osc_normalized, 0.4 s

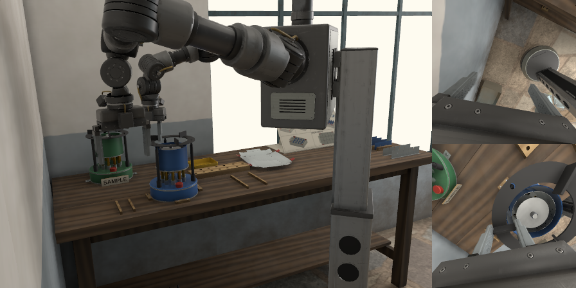R 642 -100 235, 0 0 -100, -97 -25 0, 45. L 431 401 321, 0 0 -100, -61 -79 0, 110. Base. Camera -123 1188 582, 35 -90 -25, -94 -35 -3

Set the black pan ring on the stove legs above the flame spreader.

[0.001, 0.002, -0.054, 0.000, 0.000, 0.000, 0.37, 0.000, 0.000, 0.000, 0.000, 0.000, 0.000, -1.00, 0.000, 0.000, 0.000]
